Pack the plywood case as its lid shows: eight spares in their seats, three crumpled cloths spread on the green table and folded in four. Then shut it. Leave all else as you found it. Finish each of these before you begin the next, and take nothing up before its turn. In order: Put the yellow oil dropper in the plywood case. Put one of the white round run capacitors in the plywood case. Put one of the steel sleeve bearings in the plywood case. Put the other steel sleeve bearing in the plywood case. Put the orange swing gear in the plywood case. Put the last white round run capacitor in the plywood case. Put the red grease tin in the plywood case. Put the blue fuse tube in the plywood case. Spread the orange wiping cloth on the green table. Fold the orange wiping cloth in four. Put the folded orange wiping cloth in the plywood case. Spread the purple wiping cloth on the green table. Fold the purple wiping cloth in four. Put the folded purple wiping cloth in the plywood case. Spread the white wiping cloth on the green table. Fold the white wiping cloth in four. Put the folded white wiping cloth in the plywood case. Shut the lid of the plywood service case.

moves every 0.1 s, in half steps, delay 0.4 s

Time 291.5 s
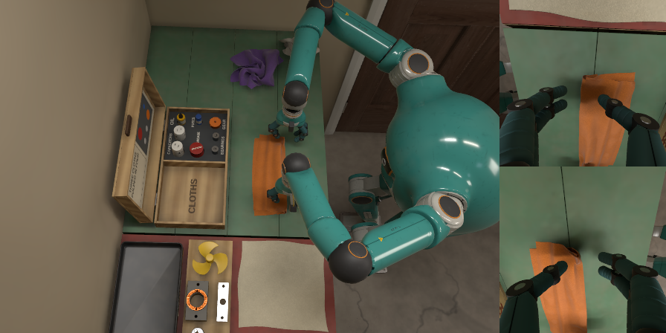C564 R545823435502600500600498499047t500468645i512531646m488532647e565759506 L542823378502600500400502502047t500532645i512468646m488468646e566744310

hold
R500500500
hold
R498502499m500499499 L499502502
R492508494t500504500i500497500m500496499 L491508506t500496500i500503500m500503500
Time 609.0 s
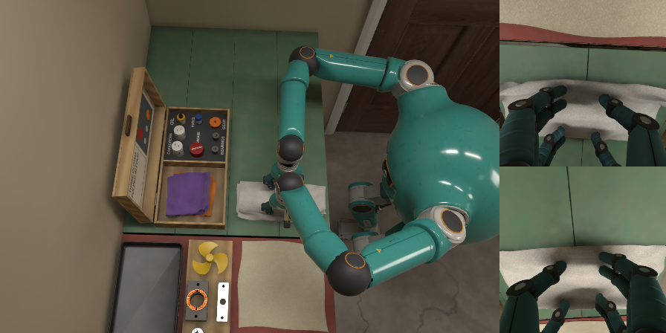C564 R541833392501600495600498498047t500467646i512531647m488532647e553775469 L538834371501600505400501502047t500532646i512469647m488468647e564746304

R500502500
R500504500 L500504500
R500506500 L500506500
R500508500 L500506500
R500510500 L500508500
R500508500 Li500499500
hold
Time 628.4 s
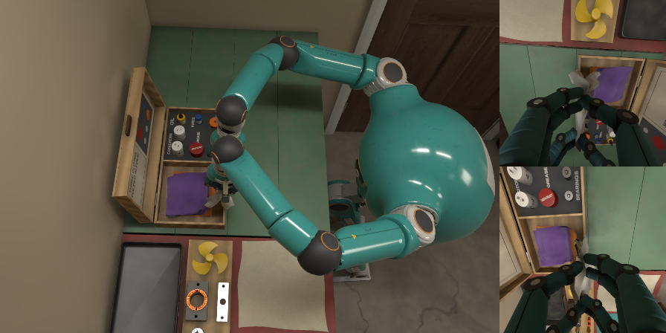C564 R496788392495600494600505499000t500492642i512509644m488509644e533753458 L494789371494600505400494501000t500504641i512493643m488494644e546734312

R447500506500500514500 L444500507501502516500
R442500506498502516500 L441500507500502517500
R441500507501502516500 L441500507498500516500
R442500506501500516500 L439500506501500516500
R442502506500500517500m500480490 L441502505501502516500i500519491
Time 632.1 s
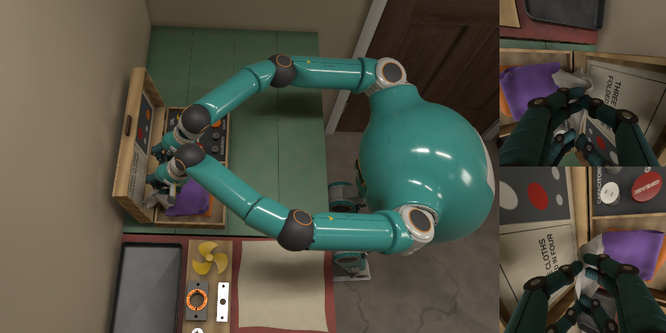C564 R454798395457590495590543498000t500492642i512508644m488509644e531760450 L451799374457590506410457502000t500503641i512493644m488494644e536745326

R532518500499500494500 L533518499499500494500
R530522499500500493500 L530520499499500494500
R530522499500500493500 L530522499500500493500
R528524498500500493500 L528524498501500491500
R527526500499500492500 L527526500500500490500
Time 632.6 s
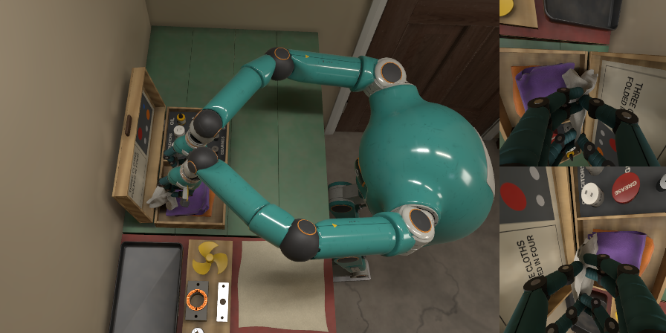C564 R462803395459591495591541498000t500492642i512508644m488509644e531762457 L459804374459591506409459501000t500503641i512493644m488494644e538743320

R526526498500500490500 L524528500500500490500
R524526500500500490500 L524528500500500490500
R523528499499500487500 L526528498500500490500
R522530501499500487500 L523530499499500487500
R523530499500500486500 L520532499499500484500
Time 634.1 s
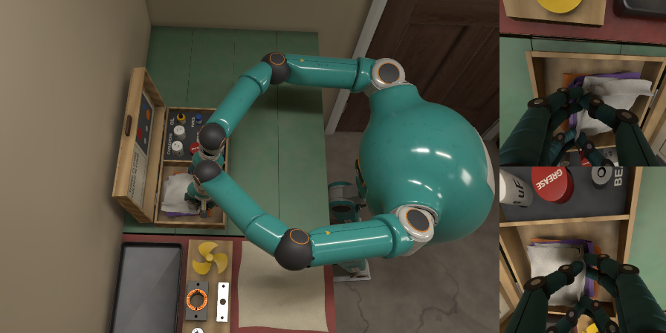C564 R480824395489599495599511498000t500492642i512508644m488509644e530771459 L477825374489599505401489502000t500503641i512493644m488494644e535752319

Lt500484491i500514494m500515493
R502502501t500523486i500482491m500481491 L501500498t500485492i500513494m500514494
R503502500501500498500t500518491i500486494m500485494 L503502500t500491495i500509496m500509496
R503502500t500515492i500488495m500487495 L503502500501500498500t500503501i500499500m500498500
R503500500t500510496i500492497m500492497 L503502500t500512504i500492502m500491502
R503500500498500499500t500499500i500502500m500502500 Lt500513504i500491502m500490502
R503502500t500490503i500509502m500509502 L503502500498500499500t500514503i500489502m500488502
R503502500500500497500t500490503 L503502500t500506501i500494501m500494501
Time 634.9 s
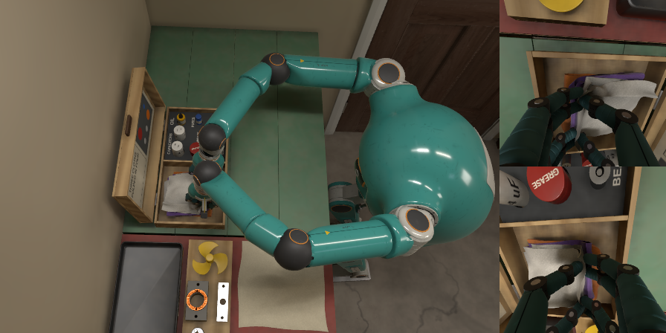C564 R481824395490599495599510498000t500492642i512509645m488509645e530771459 L478825374489599505401489502000t500504642i512493644m488494645e535752319

Rt500488503i500510502m500510502 Lt500505500i500495500m500495500
Rt500494501i500505501m500505501 L502500501501500498500
Ri500503500m500503500 Li500498500
R500500500
hold
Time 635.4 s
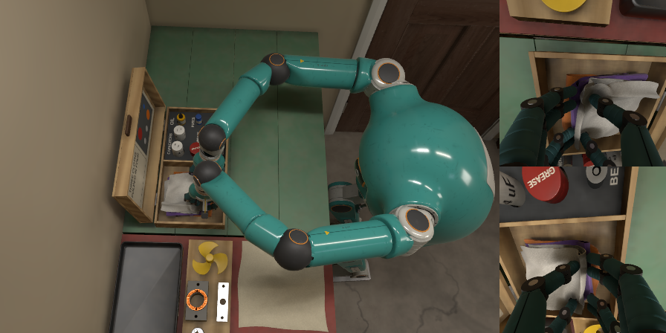C564 R481825395491599495600509498016t500483645i512516646m488516646e530772459 L478826374490599505401490502020t500519646i512482647m488482647e535752319

hold
R507490500t500499500i500502500m500502500 L508490499t500501500i500498500m500499500
R516480502t500498500i500503500m500503500 L516480499t500502500i500497500m500497500
R522468501t500498500i500502500 L521468498t500502500
R523462502500500497500t500498500i500502500 L523462499500500497500t500502500
R523458502i500501500 L522458496e514470490
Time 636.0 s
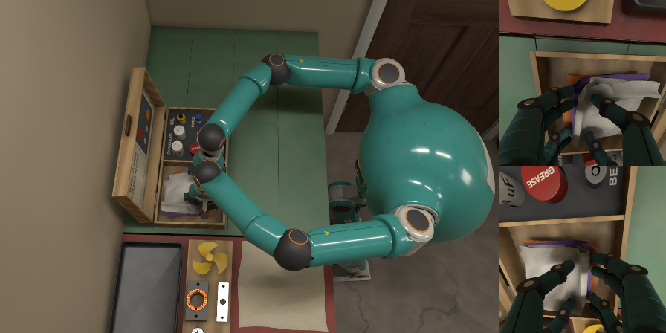C564 R482824395491599495600509498025t500479646i512520647m488520647e530772459 L479825374491599506400491502025t500521645i512480646m488480647e536752318

R521458505501500496500 L522458493500500497500
R520458509 L522458489501500496500
R521460512501500496500 L520460485499500494500
R520458514 L519458484
R518458515500500497500 L518460485500500497500
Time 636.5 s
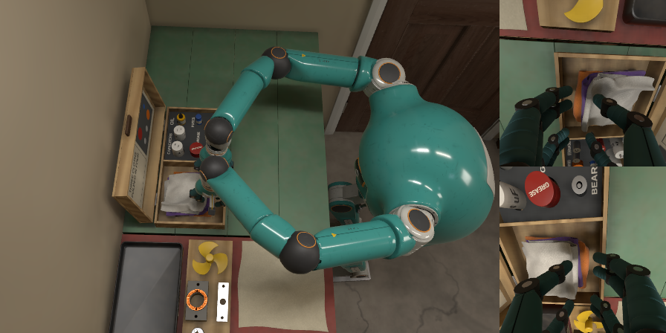C564 R488814396493600495600507498030t500476646i512523647m488523647e530767462 L485815373492600506400492502030t500524645i512477646m488477647e539745315

R515468513500500497500 L515468486500500497500
R510478510500500497500 L511478491500500497500
R505488503 L505488496
hold
hold
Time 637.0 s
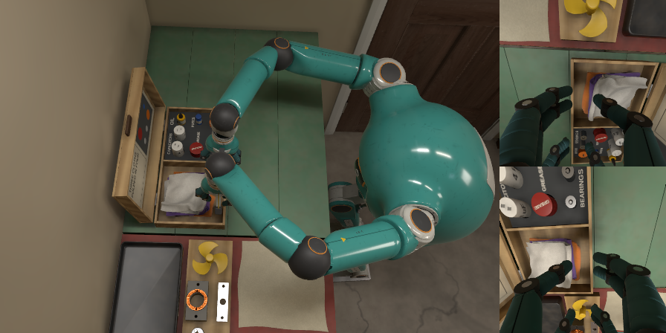C564 R493804399495600495600505498030t500476646i512523647m488523647e532762466 L490805369495600505400495502030t500524645i512477646m488477647e543740311

hold
R489488505503500507500t500499500i500501500m500501500 L510496490498504499500
R474474509502500514500t500497500i500503500m500503500e504478501 L521492481497508498500
R465462512505500521500e508470503 L534488473497510498500
R458456514504500525500t500497500i500503500m500503500e508468503 L540486467495512497500
R452452515505502528500t500497500i500503500m500503500 L543484464495514497500
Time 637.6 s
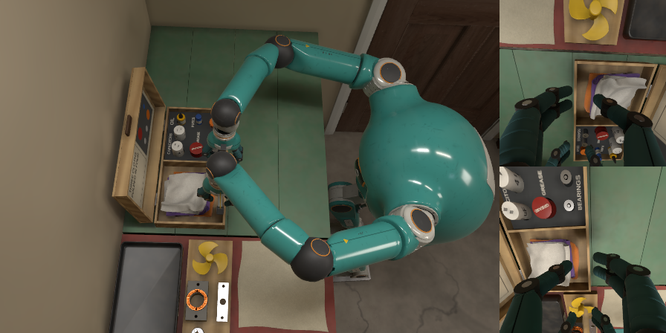C564 R493801400494600495600506498030t500476646i512523647m488523647e532761466 L492803368496600505400496503030t500524645i512477646m488477647e544740310

R451454517505502528500t500497500i500503500m500503500 L543486464495514497500
R452456515504500530500t500497500i500503500m500503500 L543488464495514497500
R452460515504498530500t500497500i500503500m500503500 L543490464497514498500
R455466515499498529500 L543492464498514499500e532494461
R458468514495496531500t500497500i500503500m500503500 L543494464498514499500e535494461
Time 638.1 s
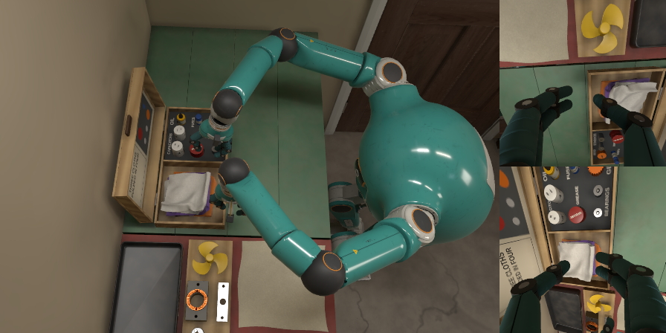C564 R481790404472596499596528498039t500471646i512528647m488527647e534753467 L502799359499600501401498514030t500524645i512477646m488477647e550737301

R461472514494494533500 L544496465498514499500
R461474514494494533500t500497500i500503500m500503500 L544496465500514497500
R459476513493496531500 L543496464501514498500
R459478513493496531500i500502500m500502500 L541496463500514500500e530522457
R458480512493496527500 L541498463500514500500
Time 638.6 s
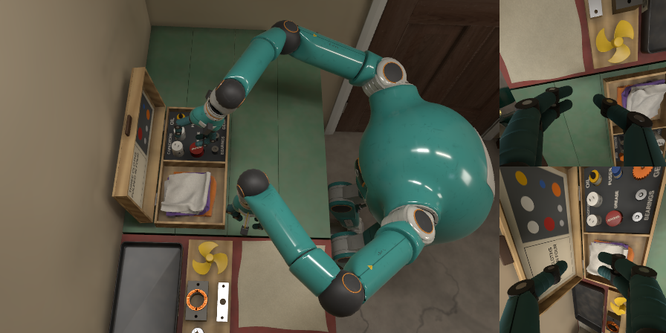C564 R469780408447585496585553500047t500468646i512531647m488531647e535751472 L514797350499600500404499527030t500524645i512477646m488477647e558737290

R456482511497496522500 L541500463498516499500
R447486509 L546498459498518499500
R441490510 L548498456498518499500
R448494508 L542500461501516498500
R464496506 L530500472501512498500
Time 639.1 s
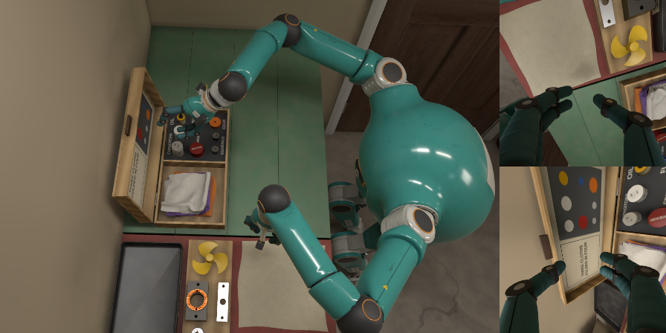C564 R457774411427568489568573499051t500466646i512533647m488533647e537753479 L525797340499600500408500540030t500524645i512477646m488477647e568741279

R480498503 L515500486
L505500496498502499500
hold
hold
R492502501
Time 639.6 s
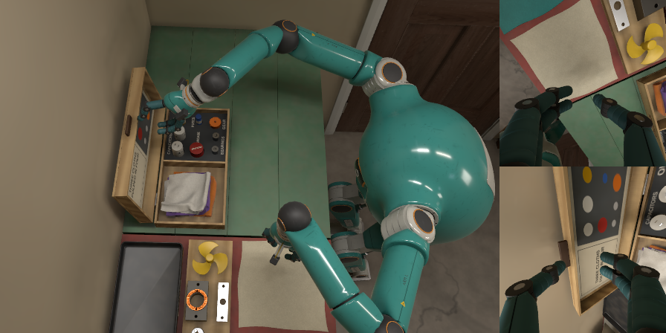C564 R445772412427567489567574499051t500466646i512534647m488533647e535754473 L535796332500600500414500551030t500524645i512477646m488477647e578745271

R483504500
R474508499
R468508500
R466508500
R466508500
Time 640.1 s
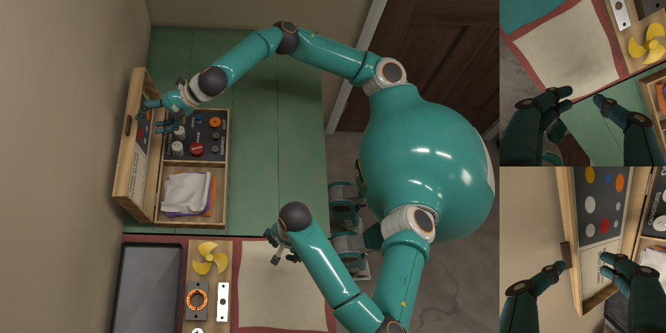C564 R443773413426567489567574499051t500466646i512534647m488533647e534754472 L535796332500600500414500551030t500524645i512477646m488477647e577744271

R466508500
R468510500
R476518500
R484524501500500500500i500499500
R494524501500500497500
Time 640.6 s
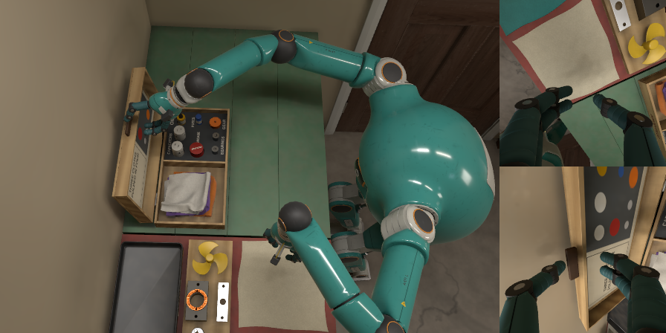C564 R434775412427567489567574499051t500466646i512534647m488533647e533756465 L535796332500600500414500551030t500524645i512477646m488477647e577744271

R500518500
R501510498
R500504500
hold
hold
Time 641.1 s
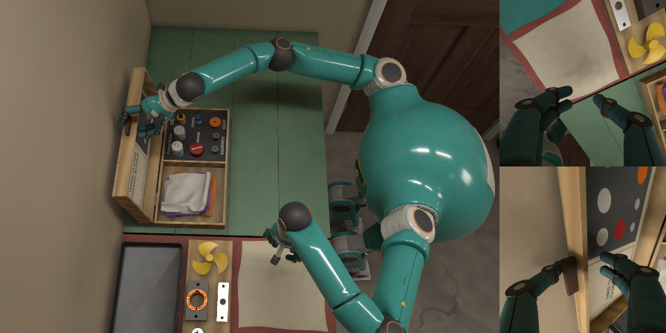C564 R431780412427568489568573499050t500466646i512533647m488533647e532759462 L535796332500600500414500551030t500524645i512477646m488477647e577744271

R507498500501500498500t500501500m500499500
R516494499501500496500t500502500i500499500
R522492496499500494500
R525490496499500494500t500502499
R528490495500500490500t500505499i500497500m500497500e503480502
R528488495499500487500t500509498i500494499m500494499
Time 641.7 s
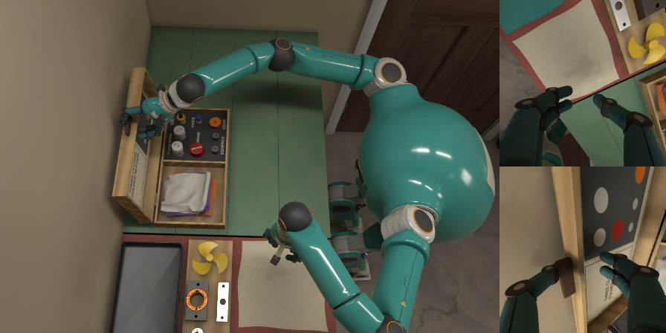C564 R432780412428568489569573499051t500465646i512533647m488533647e532759462 L535796332500600500414500551030t500524645i512477646m488477647e577744271

R527488500500500486500t500514497i500490498m500490498
R527488500500500483500m500491498
R527490500500500483500t500498501i500502501m500502501
R527494500500500483500i500504502m500504502
R527494500500500483500i500504501m500504501
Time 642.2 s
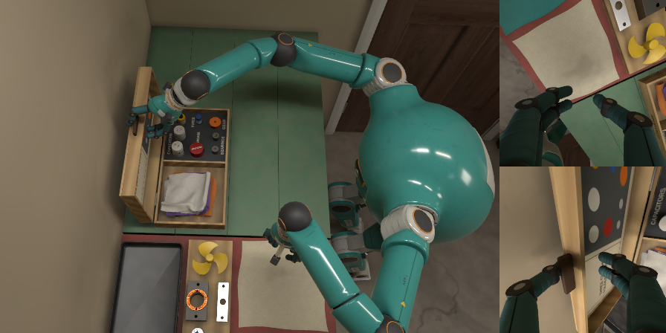C564 R439778411434574489575566499042t500470645i512529646m488529646e533755463 L535796332500600500414500551030t500524645i512477646m488477647e577745271

R526490498500500483500t500499501i500501500m500501500
R526490498500502483500m500499500
R527492500500502483500t500501500i500499500
R524492500500500483500t500506498i500496499m500496499
R523492499500500483500t500511497i500492498m500493498
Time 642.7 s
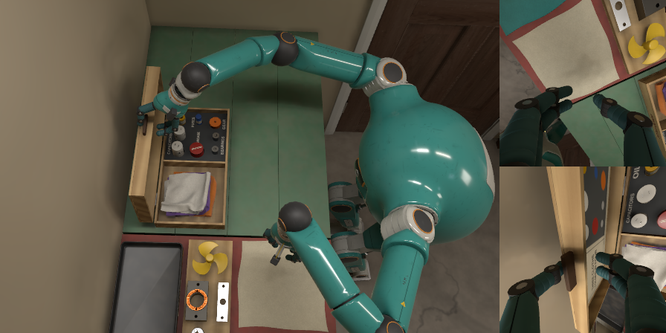C564 R446775411446583488584554499041t500469646i512527647m488528647e533751460 L535796332500600500414500551030t500524645i512477646m488477647e577745271

R518494498499500487500t500515495i500489497m500490497
R514496500500500490500t500500501i500502501m500502501
Rt500495502
Rt500492503
R500500500t500497501
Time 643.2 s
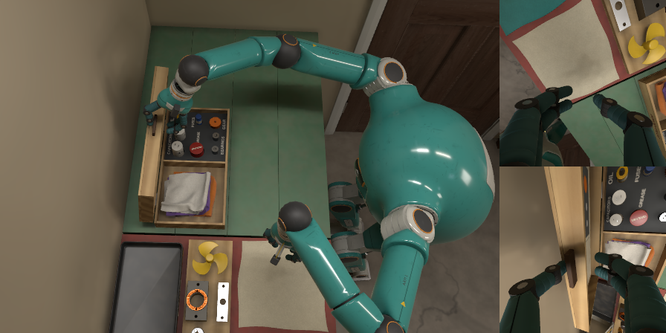C564 R453773411460591489591541499030t500475644i512522645m488523645e534749456 L535796332500600500414500551030t500524645i512477646m488477647e577745271

hold
hold
R500500500500500497500
R500498500t500501500i500499500m500499500
R498496499500500497500
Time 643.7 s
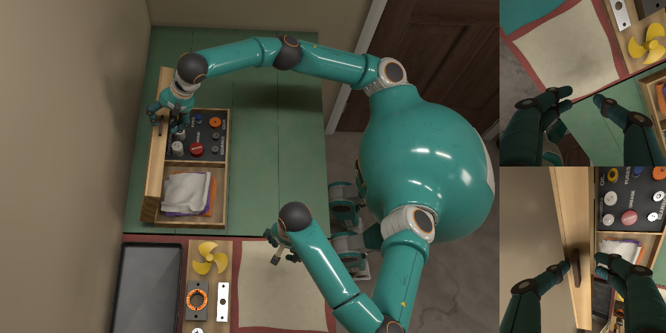C564 R454773411462592489593538499036t500472646i512526647m488526647e534748455 L535796332500600500414500551030t500524645i512477646m488477647e577745271

R498496499501500496500t500502500
R500496497500500493500
Rm500499500
R498496499501500496500i500499500
R499498502501500496500t500503500i500496500m500496500
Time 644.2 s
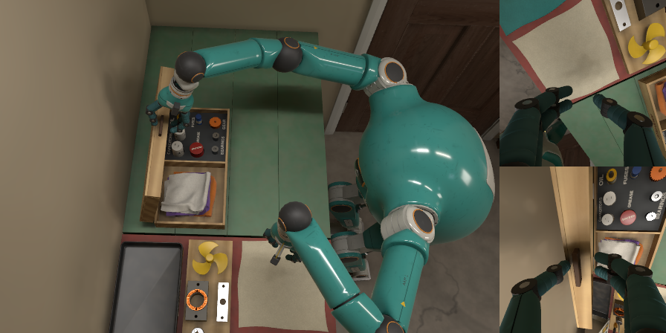C564 R454772411465593488594535499034t500474646i512525647m488525647e535747451 L535796332500600500414500551030t500524645i512477646m488477647e577745271

R498498499501500496500t500508498i500495499m500495499
Rt500504500i500497500m500497500e515490440
Rt500505498i500496499m500496499
Rt500513495i500490497m500489497
Rt500504500i500496500m500496500
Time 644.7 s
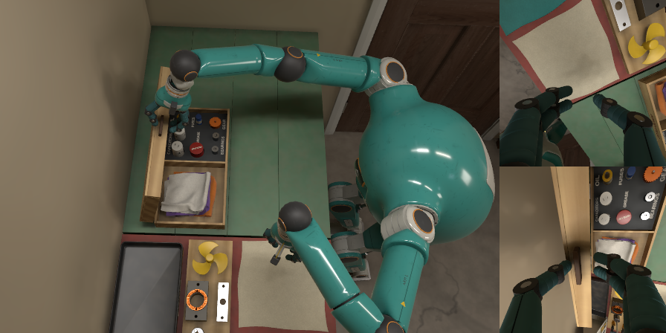C564 R454771411469594488595531499028t500477646i512522646m488522647e537745440 L535796332500600500414500551030t500524645i512477646m488477647e577745271

Rt500496502i500498501m500497501
R499502502t500496502i500501501m500502502
Rt500511496i500492497m500492497
R499502502t500525488i500482492m500483492
Rt500532481i500475488m500476488
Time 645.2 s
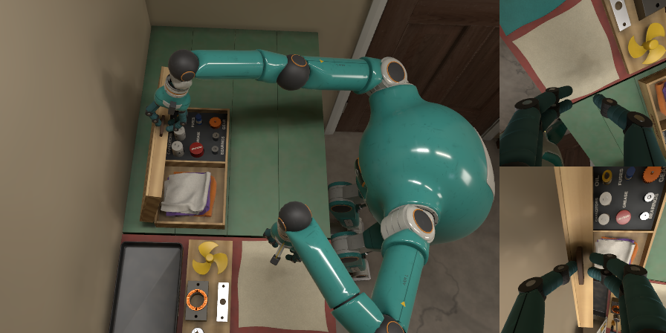C564 R454771411470595488595531499016t500483645i512518646m488515646e538745436 L535796332500600500414500551030t500524645i512477646m488477647e577745271

Rt500527484m500483492
Rt500526485i500473488m500487494
Rt500522488i500477491m500489496
Rt500518491i500480493m500492497
R496500499t500513494i500486495m500495498e497504515
